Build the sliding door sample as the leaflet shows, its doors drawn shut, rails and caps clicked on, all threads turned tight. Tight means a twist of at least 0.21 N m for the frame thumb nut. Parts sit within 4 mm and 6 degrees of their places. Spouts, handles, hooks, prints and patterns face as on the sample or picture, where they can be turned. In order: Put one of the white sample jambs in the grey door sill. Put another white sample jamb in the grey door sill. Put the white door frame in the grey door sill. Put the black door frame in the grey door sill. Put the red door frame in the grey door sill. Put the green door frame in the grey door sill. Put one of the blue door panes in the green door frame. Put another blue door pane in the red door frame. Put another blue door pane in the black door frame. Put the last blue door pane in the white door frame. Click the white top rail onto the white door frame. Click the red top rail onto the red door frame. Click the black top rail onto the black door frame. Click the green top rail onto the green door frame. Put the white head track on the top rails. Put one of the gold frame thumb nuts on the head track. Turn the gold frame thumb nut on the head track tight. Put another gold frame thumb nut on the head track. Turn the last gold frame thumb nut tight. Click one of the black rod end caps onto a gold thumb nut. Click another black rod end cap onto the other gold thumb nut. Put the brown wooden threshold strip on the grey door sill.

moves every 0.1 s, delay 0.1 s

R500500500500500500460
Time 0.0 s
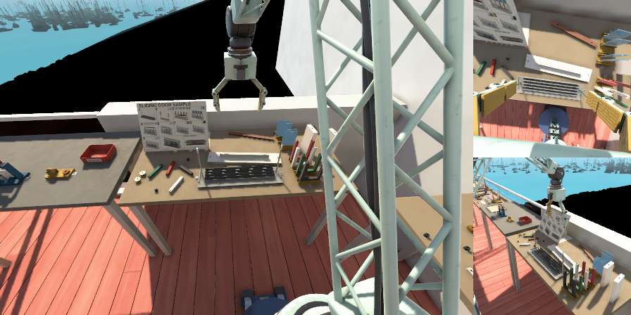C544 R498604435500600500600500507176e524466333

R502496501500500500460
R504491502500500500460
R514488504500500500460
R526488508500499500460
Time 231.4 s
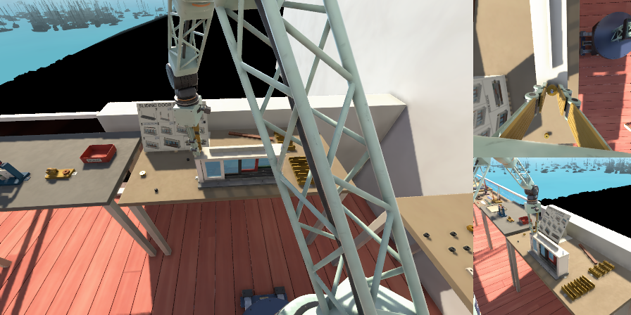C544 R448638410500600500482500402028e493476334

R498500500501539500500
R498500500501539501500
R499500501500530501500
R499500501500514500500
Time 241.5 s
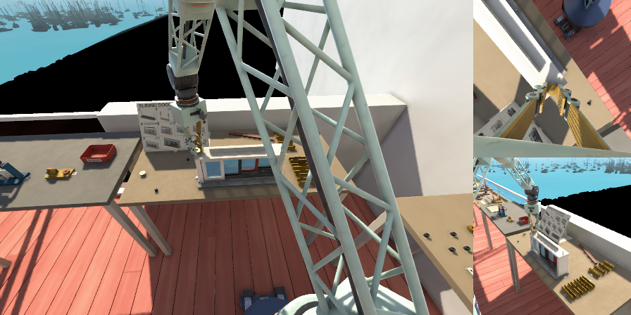C544 R447639410500600500430500429026e493476334

hold
hold
R500500500500500500511
hold
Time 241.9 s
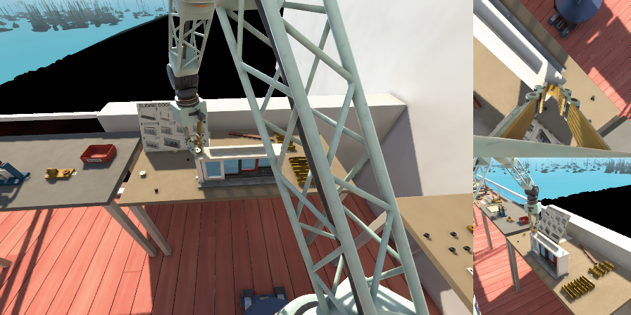C544 R447639410500600500425500433026e493476334

hold
hold
R499500500500491500500
R500500500500475500500
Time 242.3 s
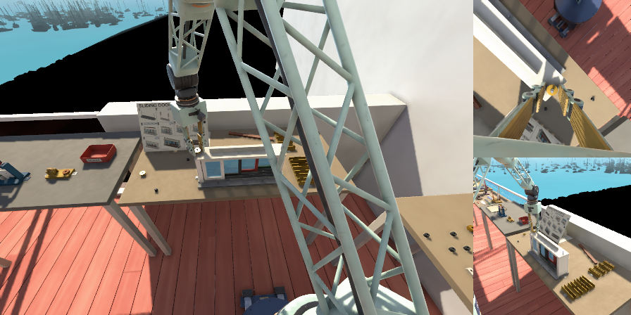C544 R447639410500600500427500432038e493476334

R500500500500464500500
R500500500500461500500
R500500500500461500500
R500500500500461500500
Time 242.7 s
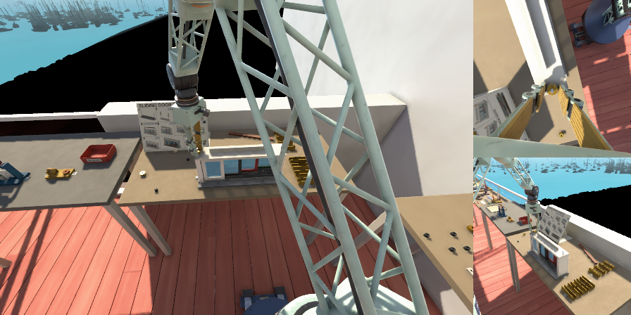C544 R447639410500600500472500404037e493476334

R500500500500461500500
R500500500500462500500
R500500500500462500500
R500500500500461500500
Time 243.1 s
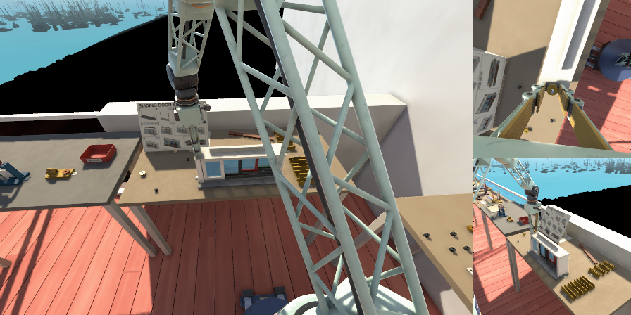C544 R447639410500600500531500405037e492476334

R500500500500461500500
R500500500500461500500
R500500500500461500500
R500500500500462500500
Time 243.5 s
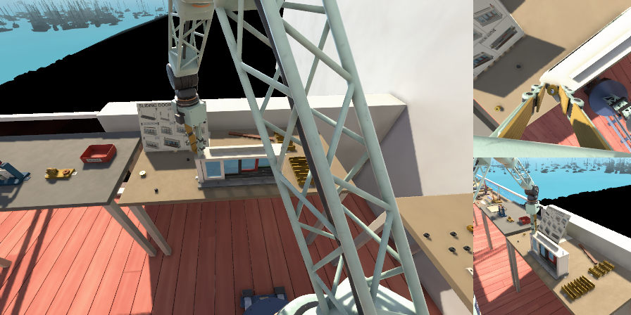C544 R447639410500600500580500440037e493476334

R500500500500462500500
R500500500500461500500
R500500500500461500500
R500500500500462500500
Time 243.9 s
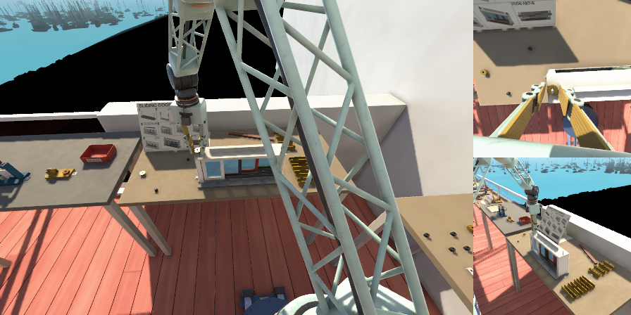C544 R447639410500600500600500496037e493476334

R500500500500462500500
R500500500500461500500
R500500500500461500500
R500500500500462500500
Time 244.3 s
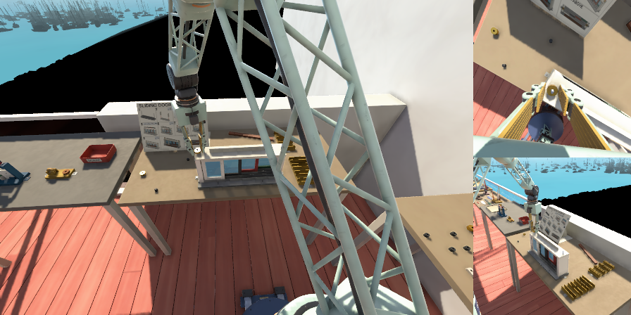C544 R447639410500600500584500554037e493476334

R500500500500462500500
R500500500500461500500
R500500500500461500500
R500500500500461500500
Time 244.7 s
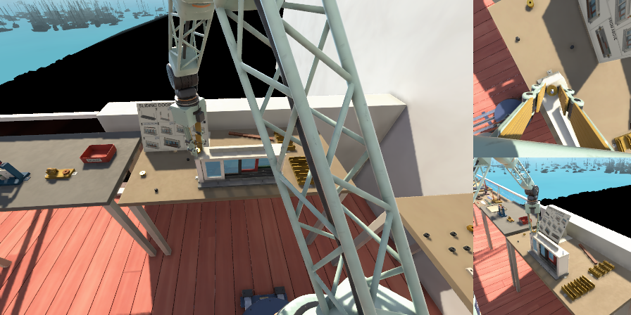C544 R447639410500600500539500592037e493476334

R500500500500461500500
R500500500501462500500
R500500500501462500500
R500500499500461500500
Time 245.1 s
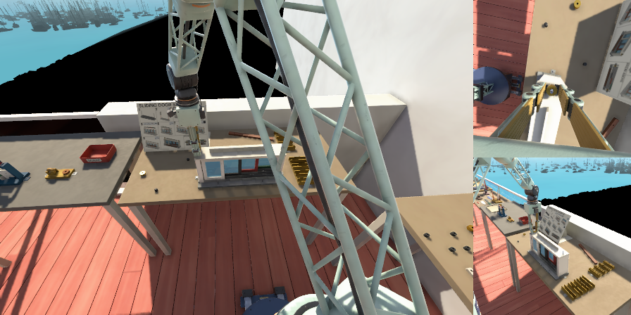C544 R447639410500600500480500598038e492476334

R500500500500461500500
R500500500500461500500
R500500500500462500500
R500500500500462500500
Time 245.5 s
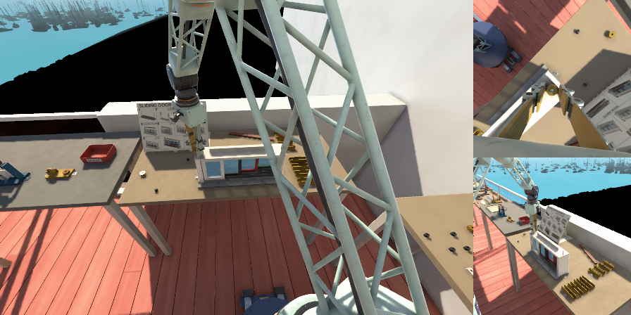C544 R447639410500600500428500569037e493476334

R500500500500461499500
R500500500500461499500
R500500500500462500500
R500500500500462500500
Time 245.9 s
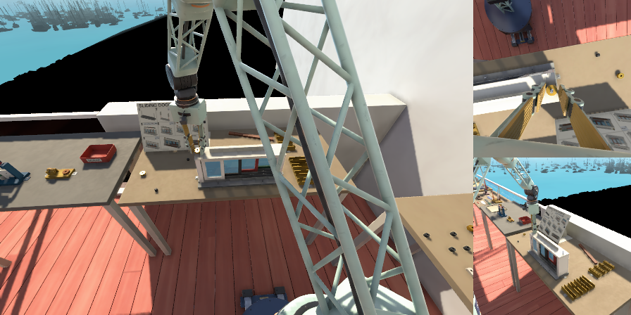C544 R447639410501600500401501516038e492476334

R500500500500461500500
R500500500500470500500
R501500500500486500500
hold
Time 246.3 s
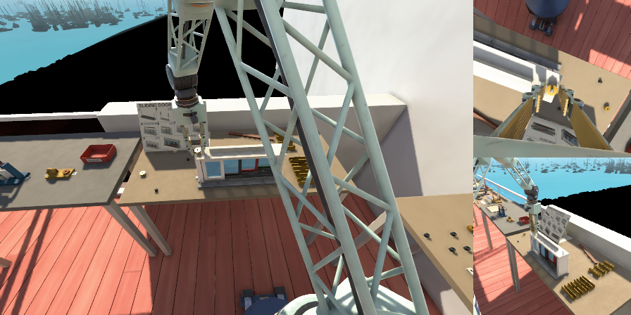C544 R447639410500600500406500467038e492476334

hold
R500500500500501500462
hold
hold
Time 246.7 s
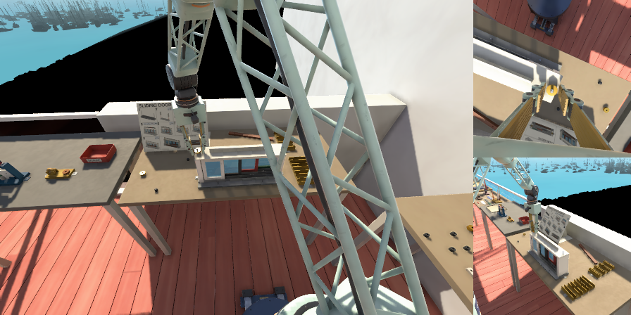C544 R447639410500600500406500467032e492476334

hold
hold
hold
R499500500500509500500
R499500500500525500500
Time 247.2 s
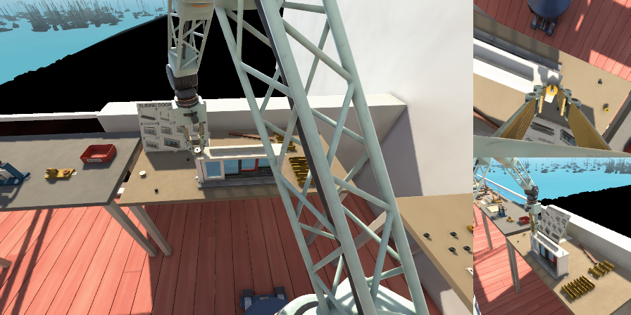C544 R447639410500600500406500467028e492476334

R499500500500536500500
R499500500500539500500
R499500500500539500500
R499500500500539500500
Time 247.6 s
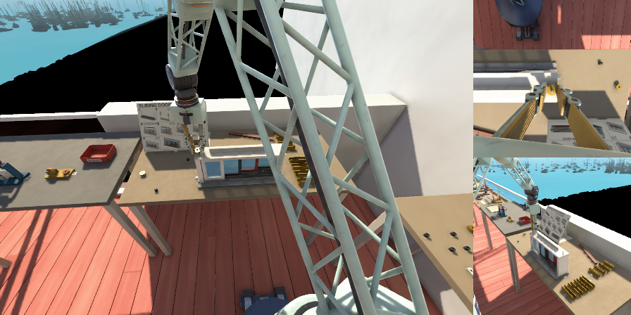C544 R447639410501600500401500514028e492476334

R499500500500539501500
R499500500500539501500
R499500500500540500500
R499500500500540500500
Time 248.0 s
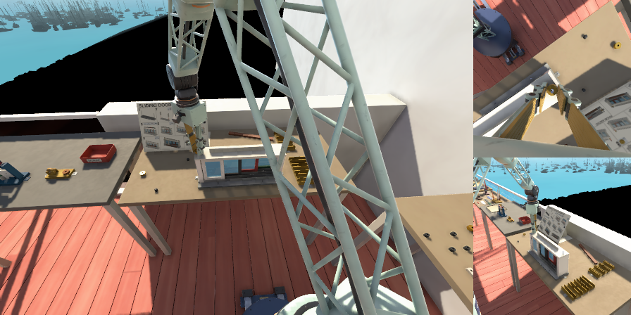C544 R447639410500600500426500568028e492476334

R499500500500539501500
R499500500500539501500
R499500500500539500500
R499500500500539500500
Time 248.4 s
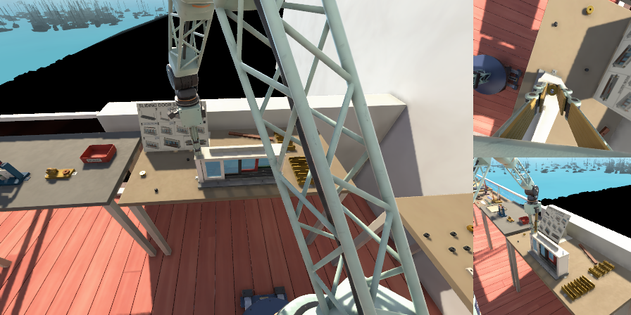C544 R447639410500600500478500598028e492476334

R499500500501539500500
R499500500501540500500
R499500500500539500500
R499500500500539501500
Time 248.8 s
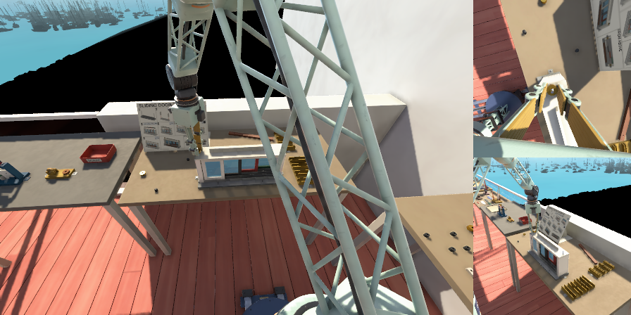C544 R448639410501600500538500593028e492476334

R499499500501539501500
R499499500501539500500
R499500500500539500500
R499500500500539500500
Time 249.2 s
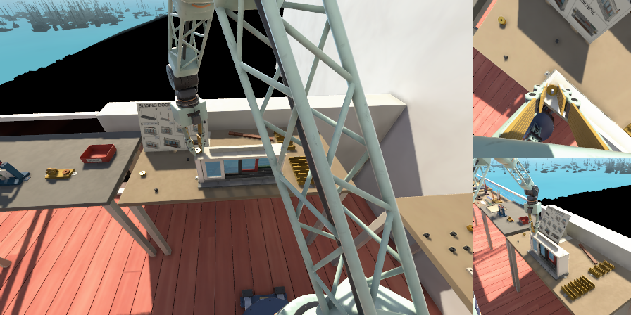C544 R447639410500600500583500555028e492476334

R499500500500539500500
R499500500500539500500
R499500500500539500500
R499500500500539500500
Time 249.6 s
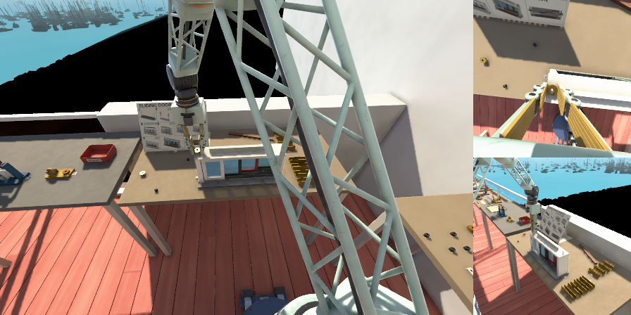C544 R447639410500600500600500498028e492476334

R499500500500539500500
R499500500500539500500
R499500500500539500500
R499500500500539500500
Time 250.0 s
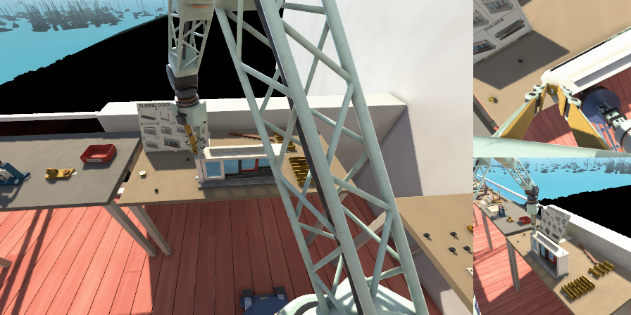C544 R447639410500600500581500442028e492476334

R499500500500539500500
R499499500500539500500
R499499500500539500500
R500500500500539500500
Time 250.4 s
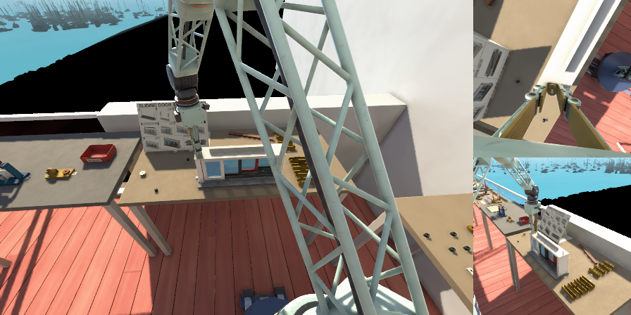C544 R447639410500600500534500406028e492476334

R500500500500539500500
R499500500500539500500
R499500500501539500500
R499500500501539500500
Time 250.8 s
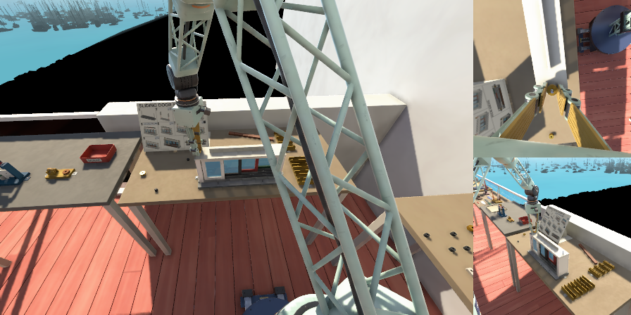C544 R447639410500600500474500404028e492476334

R500500500500539500500
R500499500500529500500
R499499500500513500500
R499499500500503500500
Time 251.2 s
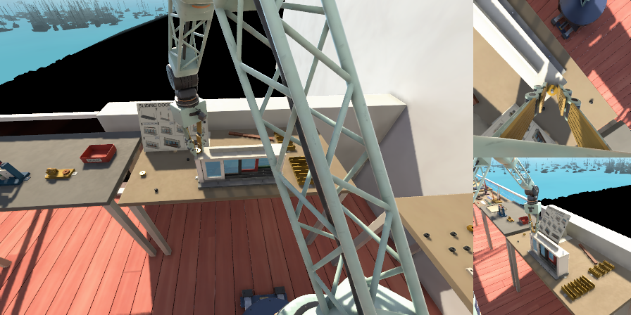C544 R447639410500600500428500431028e492476334

hold
hold
R499499500500500500510
hold
hold
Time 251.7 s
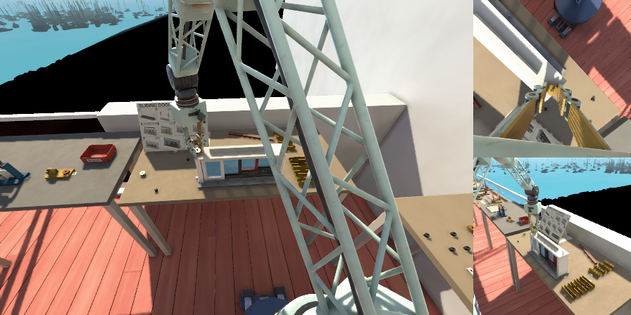C544 R447639410500600500425500434031e492476334

R500500500
R501501500500491500500
R501501500500475500500
R500500500500464500500
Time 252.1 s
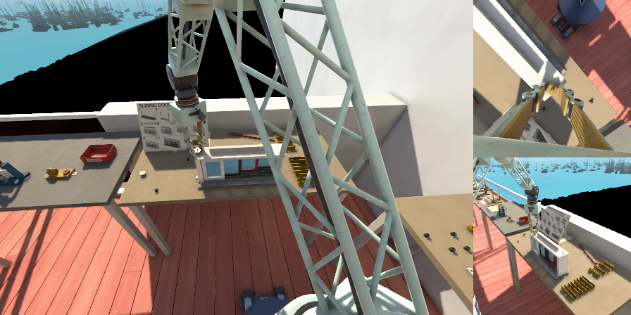C544 R447639410500600500433500426038e492476334

R500500500500461500500
R500500500500461500500
R500500500500461500500
R500500500500461500500
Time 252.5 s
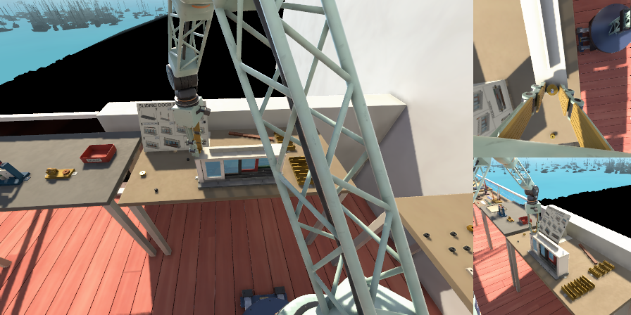C544 R447639410500600500487500401038e492476334

R500500500500461500500
R500500500500461500500
R500500500500462500500
R500500500500462500500
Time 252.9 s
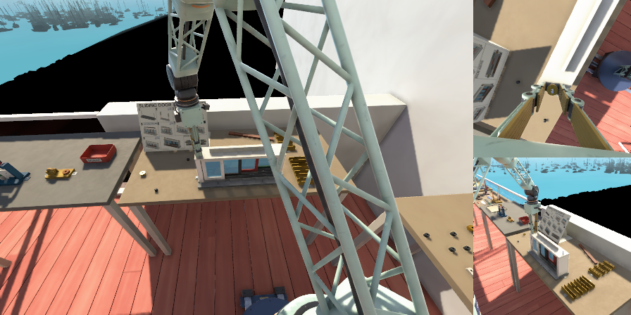C544 R447639410500600500546500411038e492476334

R500500500500461500500
R500500500500461500500
R500500500500462500500
R500500500500462500500
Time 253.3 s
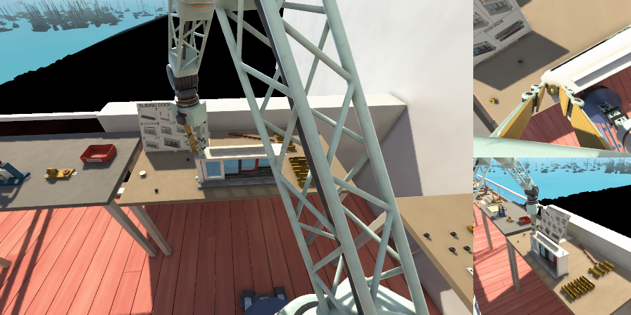C544 R447639410500600500588500453038e492476334

R500500500500461500500
R500500500500461499500
R500500500500461499500
R500500500500461500500
